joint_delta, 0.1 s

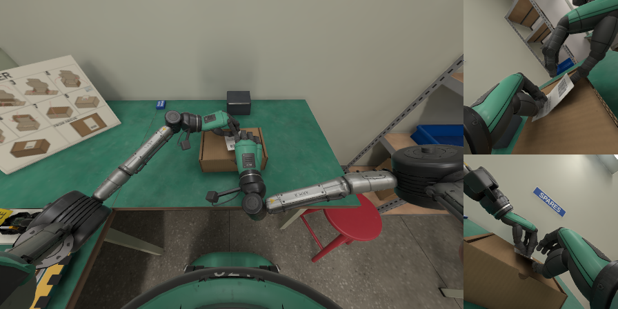R joints 71 34 -113 121 -39 -94 108, 468 -25 917, 82 5 -57, 57 4 82, 26, tips 15 25 124, 21 66 125, 4 66 125, -13 67 121, -28 69 110. L joints 41 25 -38 79 -75 52 109, 546 -11 889, 15 -60 -78, -18 76 -62, 0, tips 14 -49 121, 22 -52 126, 4 -54 125, -13 -48 121, -28 -49 109. Torso joints 261. Base. Head 0 46. Camera 124 1 1308, 62 0 -79, 0 -100 0

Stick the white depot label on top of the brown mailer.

R491509495538485473481498t500502500i501499500m500499500r500499500l500500500 L500496497488497502494501t501502501i499509497m500503499r500500500l500500500 B500500500
